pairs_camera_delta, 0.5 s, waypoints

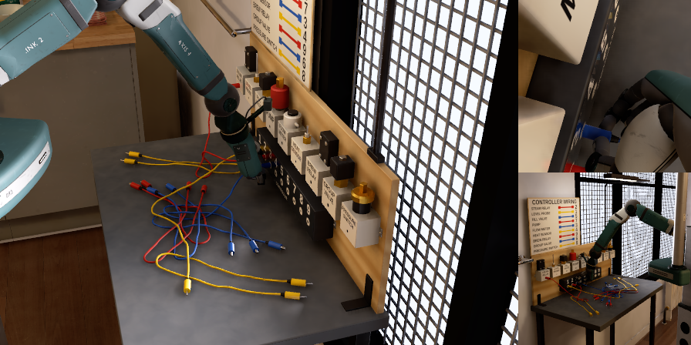R 7 -12 1535, 30 18 94, 9 97 -21, 1, tips 17 35 106, 19 56 108, 7 45 62. Base. Camera 808, 0 -87 -50

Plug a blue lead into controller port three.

position x=+7 y=+0 z=+3 rotation rx=+0.2 ry=+0.1 rz=-0.2 grip=-1 thumb thumb_x=+2 thumb_y=+18 thumb_z=-11 index index_x=+3 index_y=-17 index_z=-12 middle middle_x=+0 middle_y=+0 middle_z=+1 | base forward=+0 left=+0 turn_left=+0.0
